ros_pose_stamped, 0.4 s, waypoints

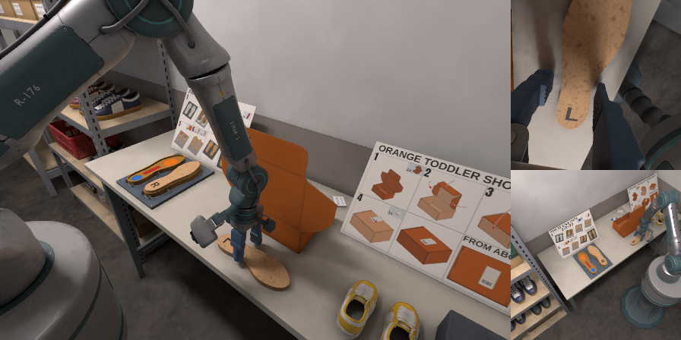R 365 -304 31, -13 5 -99, -95 28 14, 66. Base. Camera -56 -512 613, 78 30 -54, 37 -93 1
pose: {position: {x: 0.3647, y: -0.3037, z: 0.0311}, orientation: {x: 0.599, y: -0.798, z: -0.058, w: 0.039}}
gripper: {position: 0.0655}
base: {forward: 0.0000, left: 0.0000, turn_left: 0.000}

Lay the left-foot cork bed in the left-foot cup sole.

pose: {position: {x: 0.3679, y: -0.3051, z: 0.0207}, orientation: {x: 0.599, y: -0.798, z: -0.058, w: 0.039}}
base: {forward: 0.0000, left: 0.0002, turn_left: 0.000}
